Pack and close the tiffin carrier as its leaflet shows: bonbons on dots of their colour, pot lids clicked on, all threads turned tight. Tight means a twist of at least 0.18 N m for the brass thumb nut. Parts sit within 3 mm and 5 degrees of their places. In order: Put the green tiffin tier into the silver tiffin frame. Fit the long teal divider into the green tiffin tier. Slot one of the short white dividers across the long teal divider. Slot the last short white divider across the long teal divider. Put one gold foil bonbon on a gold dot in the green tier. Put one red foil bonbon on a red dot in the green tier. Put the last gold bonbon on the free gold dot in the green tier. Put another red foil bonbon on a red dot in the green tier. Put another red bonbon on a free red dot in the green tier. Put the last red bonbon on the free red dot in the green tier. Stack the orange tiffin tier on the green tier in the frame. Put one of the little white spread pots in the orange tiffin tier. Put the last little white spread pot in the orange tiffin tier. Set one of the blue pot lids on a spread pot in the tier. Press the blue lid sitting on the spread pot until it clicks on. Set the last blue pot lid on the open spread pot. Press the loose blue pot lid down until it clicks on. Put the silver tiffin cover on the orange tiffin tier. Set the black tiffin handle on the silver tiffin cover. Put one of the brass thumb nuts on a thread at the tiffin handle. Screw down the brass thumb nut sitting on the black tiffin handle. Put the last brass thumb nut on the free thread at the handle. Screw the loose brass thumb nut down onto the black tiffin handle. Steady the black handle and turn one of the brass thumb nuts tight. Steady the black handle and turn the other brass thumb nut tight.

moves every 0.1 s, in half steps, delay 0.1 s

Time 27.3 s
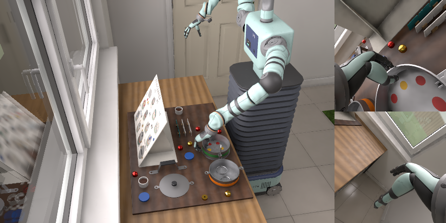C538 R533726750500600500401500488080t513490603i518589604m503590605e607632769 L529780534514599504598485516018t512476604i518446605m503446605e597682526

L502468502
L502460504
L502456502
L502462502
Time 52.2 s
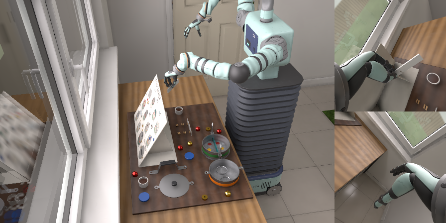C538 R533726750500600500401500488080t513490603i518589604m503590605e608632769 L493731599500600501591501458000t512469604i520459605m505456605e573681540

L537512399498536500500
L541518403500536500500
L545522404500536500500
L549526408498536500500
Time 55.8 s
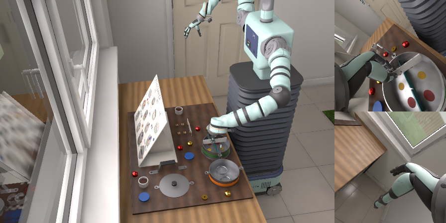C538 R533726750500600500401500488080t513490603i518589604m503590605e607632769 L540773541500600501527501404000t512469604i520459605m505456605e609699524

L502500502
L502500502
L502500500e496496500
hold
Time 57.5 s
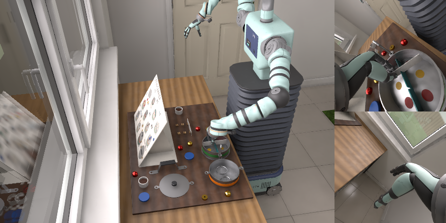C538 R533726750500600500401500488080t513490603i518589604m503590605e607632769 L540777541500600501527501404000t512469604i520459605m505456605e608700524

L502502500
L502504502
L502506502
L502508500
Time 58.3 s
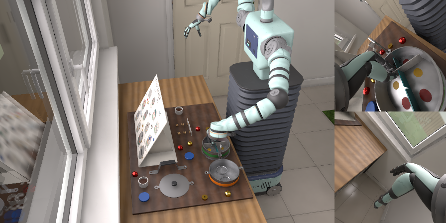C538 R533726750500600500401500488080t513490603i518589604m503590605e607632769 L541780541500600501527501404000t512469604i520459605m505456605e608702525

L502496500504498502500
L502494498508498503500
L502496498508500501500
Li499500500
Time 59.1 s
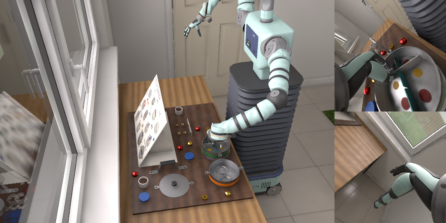C538 R533726750500600500401500488080t513490603i518589604m503590605e607632769 L541779541499600506527506404000t512470604i520459605m505455605e608704525

Lt500502500i500495501m500497500
Lt501505500i501491501m500494500
Lt501503500i501489500
Lt501501500i501490500
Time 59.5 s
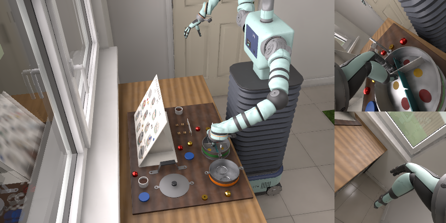C538 R533726750500600500401500488080t513490603i518589604m503590605e607632769 L541779541499600506527506404008t512474604i519456606m505451605e608704525

Lt500499500
Li500498499
Lt500499500
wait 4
L500496502
L500484502
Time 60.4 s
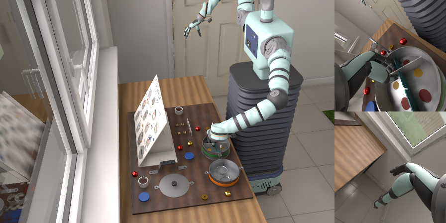C538 R533726750500600500401500488080t513490603i518589604m503590605e607632769 L541779541499600506527506404012t513473604i520449605m505448605e608704525

L502468502500498500500i500499500m500499500
L500448504500494500500
L497432514500488500500
L489428541498476500500
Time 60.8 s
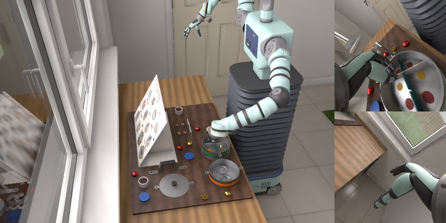C538 R533726750500600500401500488080t513490603i518589604m503590605e607632769 L540771542499600506530506405013t513473604i520448605m505448605e611697523

L479436570498466500500
L472450588500462500500e500458496
L469466597500462498500e482470501
L467478599500462498500
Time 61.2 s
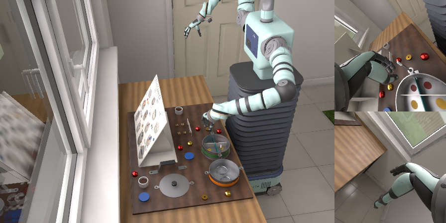C538 R533725750500600500401500488080t513490603i518589604m503590605e607632769 L536760555498600504550504414013t513473604i520448605m505448605e612689522

L467484601500462500500
L467490603500462500500
L467494603500462500500
L467496603500462500500
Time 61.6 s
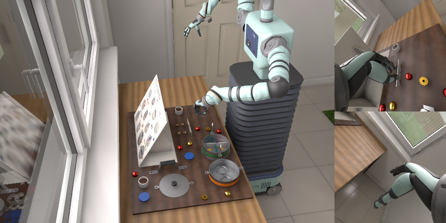C538 R533726750500600500401500488080t513490603i518589604m503590605e607632769 L528757579499600502575502434013t513473604i520448605m505448605e600688525

L465500601500460500500
L465504601500460500500
L465506599500460502500
L465508599500460500500
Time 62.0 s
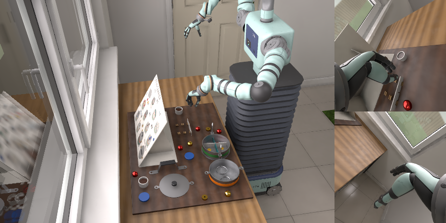C538 R533726750500600500401500488080t513490603i518589604m503590605e607632769 L521758599499600501589501455013t513473604i520448605m505448605e588698532

L467514599500460500500
L467520597498460500500
L469524597498460498500
L471532592500462498500
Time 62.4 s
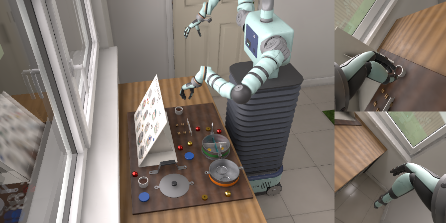C538 R533726750500600500401500488080t513490603i518589604m503590605e608632769 L514761621499600501598501483013t513473604i520448605m505448605e572711550

L474540580500464500500
L485540547500472500500
L497534508500482500500
L505520462e510504479
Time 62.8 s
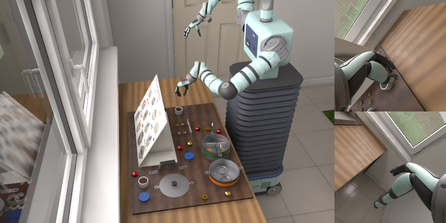C538 R533726751500600500401500488080t513490603i518589604m503590605e608632769 L508770638500600500600500509013t513473604i520448605m505448605e564722572

L512508425500498500500e522490442
L515504401e534486423
L516504391e544482417
L518506388e548478420
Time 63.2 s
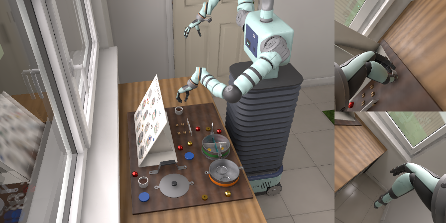C538 R533726750500600500401500488080t513490603i518589604m503590605e608632769 L509772625500600500599500511013t513473604i520448605m505448605e568720561

L518506390e553474426
L516506391e553472432
L516506391e554468438
L516506389e554466444
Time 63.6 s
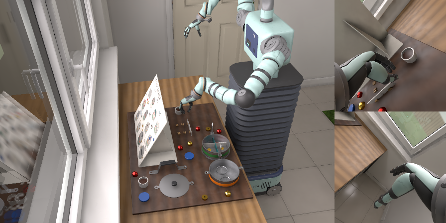C538 R533726750500600500401500488080t513490603i518589604m503590605e608632769 L513774601500600500599500511013t513473604i520448605m505448605e580714544

L516504393e551464452
L513502411
L511498435
L506498467
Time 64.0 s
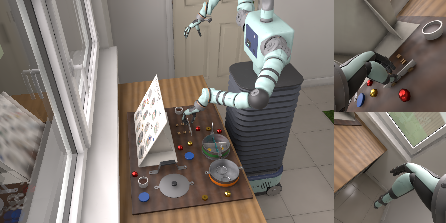C538 R533726750500600500401500488080t513490603i518589604m503590605e608632769 L515776578500600500599500511013t513473604i520448605m505448605e591707533

L503498492
hold
hold
L500508500
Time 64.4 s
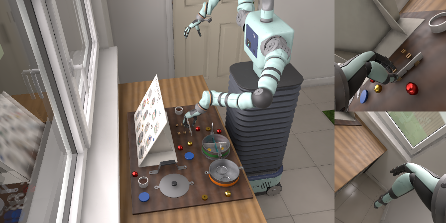C538 R533726750500600500401500488080t513490603i518589604m503590605e607632769 L516776574500600500599500511013t513473604i520448605m505448605e593705531

L500520500500498500500
L502526500
L502524502
hold
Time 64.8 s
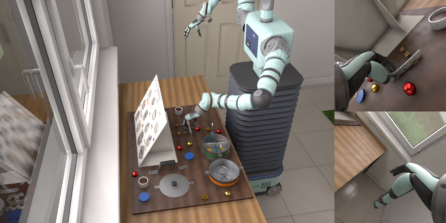C538 R533726750500600500401500488080t513490603i518589604m503590605e608632769 L516780574500600500599500512013t513473604i520448605m505448605e593708532

L502502500
hold
Lt500495500i500504500m500505500
hold
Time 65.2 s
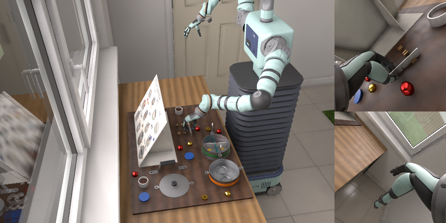C538 R533726750500600500401500488080t513490603i518589604m503590605e608632769 L516782574500600500599500512013t513473604i520448605m505448605e593709533

Lt500495500i500505500m500505500
Lt500495500i500505500m500505500
Lt500496500i500505500m500505500
Lt500496500i500505500m500505500
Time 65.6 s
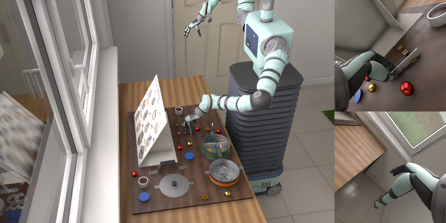C538 R533726750500600500401500488080t513490603i518589604m503590605e608632769 L516782574500600500599500512002t513468605i520453605m505453605e593709533

L502486500t500498499i500501499m500501499
L502468500t500496498m500501498
L501460508i499500499
L498464522t500494498i499503499m500504499
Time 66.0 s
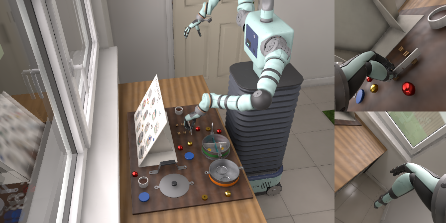C538 R533726750500600500401500488080t513490603i518589604m503590605e608632769 L516779574500600500599500512000t513467605i520455605m506455605e593708532

L494472549
L490478579
L487480597e445522542
L488476605
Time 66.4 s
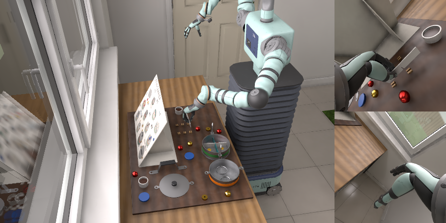C538 R533725750500600500401500488080t513490603i518589604m503590605e608632769 L514773584500600500599500512000t513467604i520455605m506456606e588709535

L488472605
L488470605
L488470603
L488470605e441508575
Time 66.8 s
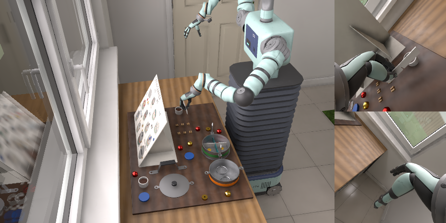C538 R533726750500600500401500488080t513490603i518589604m503590605e608632769 L511768607500600500599500512000t513467604i520455605m506456606e575713548

L488474603e444504578
L489478601e450504582
L492480585500502500500
L496478556500504502500
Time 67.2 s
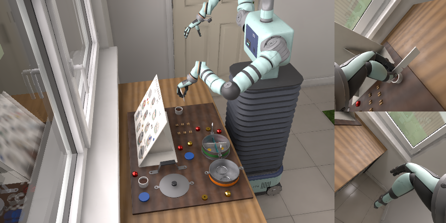C538 R533726750500600500401500488080t513490603i518589604m503590605e608632769 L509763630500600500599500512000t513467604i520455605m506456606e563715565

L503466520502512502500
L509442481502522500500
L517424453500530500500
L521418434500534500500
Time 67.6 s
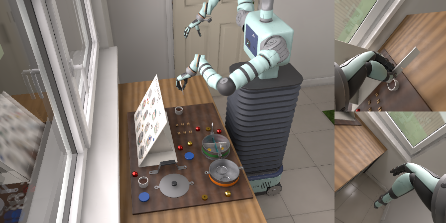C538 R533726751500600500401500488080t513490603i518589604m503590605e608632769 L508755636500600500600500503000t513467604i520455605m506456606e561712567

L524422424500536500500
L528432414500538500500
L531446405500538500500t501494499i500502500
L533458399500538498500
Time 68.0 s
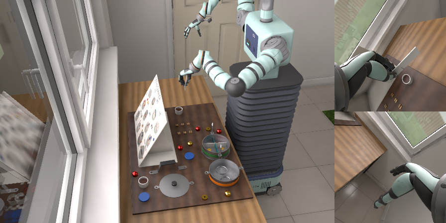C538 R533726750500600500401500488080t513490603i518589604m503590605e608632769 L513739621499600500597501476000t513467604i520455605m506456606e569701548

L534472395500538498500
L534486393500538500500
L534498393500538500500
L534506393500536498500
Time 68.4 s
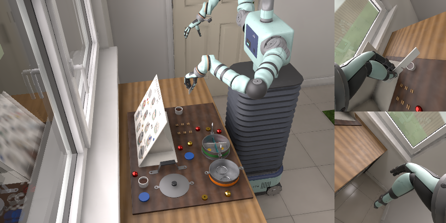C538 R533726750500600500401500488080t513490603i518589604m503590605e608632769 L520733599499600500586500450000t513466605i521455606m506456606e588693531

L532514393500536498500
L532522395500538500500
L533530399500538500500
L531536401498538500500
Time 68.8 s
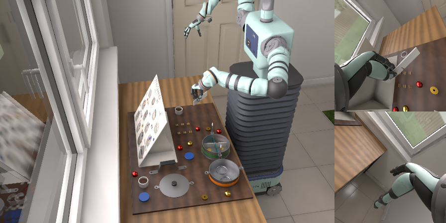C538 R533726750500600500401500488080t513490603i518589604m503590605e607632769 L526737576500600501569500428000t513466605i521455606m506456606e605688523

L531540405498538500500
L531546407500538500500
L529552410500538500500
L530556412498538498500
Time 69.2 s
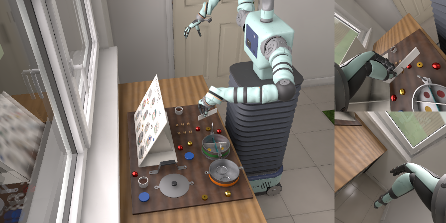C538 R533726750500600500401500488080t513490603i518589604m503590605e607632769 L533747552500600501543501410000t513466605i521455606m506456606e612692522

L528560418498538498500
L526564422498538500500
L522562438496532500500
L515554463496520498500
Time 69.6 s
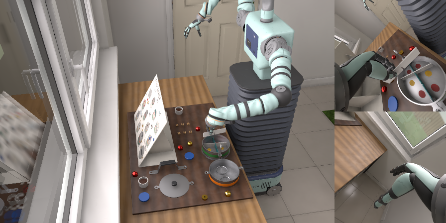C538 R533726750500600500401500488080t513490603i518589604m503590605e607632769 L538759535500600502520502402000t513466605i521455606m506456606e609699524

L509538483498510498500
hold
L502500502498502500500
hold
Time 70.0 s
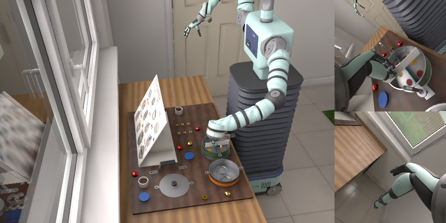C538 R533726750500600500401500488080t513490603i518589604m503590605e607632769 L540768530500600501511501401000t513466605i521455606m506456606e606705526

hold
L500496500502504500500
L498496500508506497500
L498498502510508497500
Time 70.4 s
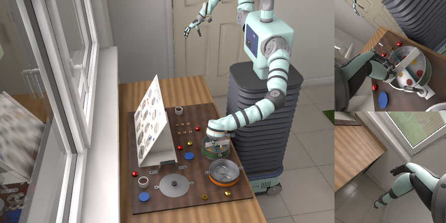C538 R533725750500600500401500488080t513490603i518589604m503590605e607632769 L540768530500600501509501400000t513466605i521455606m506456606e605705526

L500500502508508497500
L502506500
L502512502502502500500
L502516502
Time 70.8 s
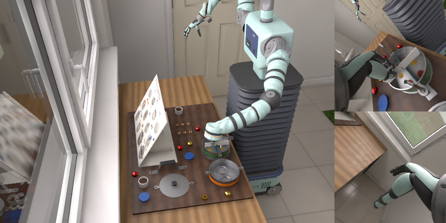C538 R533726750500600500401500488080t513490603i518589604m503590605e607632769 L540769530502600507504507400000t513466605i521455606m506456606e601707528

L502516500
L502510502
L502504502
L502500500
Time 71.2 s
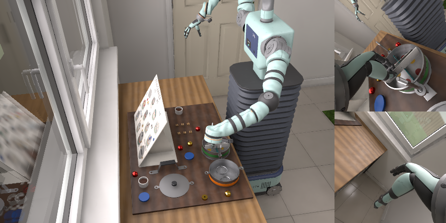C538 R533726750500600500401500488080t513490603i518589604m503590605e608632769 L540773530502600508504508400000t513466605i521455606m506456606e600709530

L502500500
hold
L502500500
hold
